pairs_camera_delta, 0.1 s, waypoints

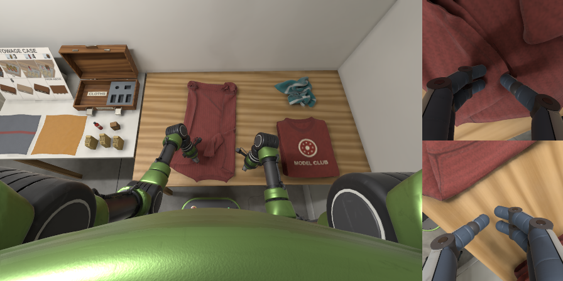R 184 106 969, 0 17 99, 49 -86 15, 7, tips 0 -13 146, 12 11 146, -12 11 146. L -107 90 1041, -2 35 94, 71 66 -23, 19, tips 0 19 146, 12 -17 147, -12 -17 147. Base. Head 0 68. Camera 1021, 0 -38 -93

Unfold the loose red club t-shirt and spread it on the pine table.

R: position x=-1 y=+0 z=+1 rotation rx=-0.5 ry=-0.3 rz=-0.3 grip=+1 thumb thumb_x=+0 thumb_y=+0 thumb_z=+0 index index_x=+0 index_y=+1 index_z=+0 middle middle_x=+0 middle_y=+0 middle_z=+1 | L: position x=-4 y=-2 z=+2 rotation rx=-0.3 ry=+0.1 rz=-0.1 grip=-11 thumb thumb_x=+0 thumb_y=-6 thumb_z=+0 index index_x=+0 index_y=+6 index_z=+0 middle middle_x=+0 middle_y=+6 middle_z=+0 | base forward=+0 left=+0 turn_left=+0.0
